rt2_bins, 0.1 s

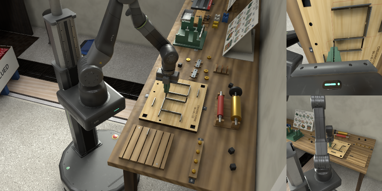R 299 301 43, 0 0 -100, 86 51 0, 2. Base. Camera 1048 -541 1039, -55 49 -68, 67 74 0

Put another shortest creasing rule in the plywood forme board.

0 128 128 125 128 128 128 255 128 128 128
